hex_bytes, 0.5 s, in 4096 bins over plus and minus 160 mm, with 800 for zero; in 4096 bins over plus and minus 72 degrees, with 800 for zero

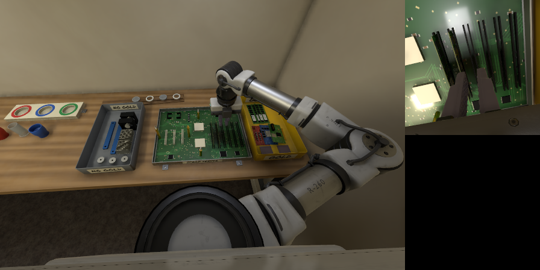R 88 504 425, 3 100 1, 100 -3 6, 14. Base. Head -2 54. Camera 1410, 0 81 58, 100 0 0

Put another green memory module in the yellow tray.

7B876988A8127FA7FFDEC800800800800800
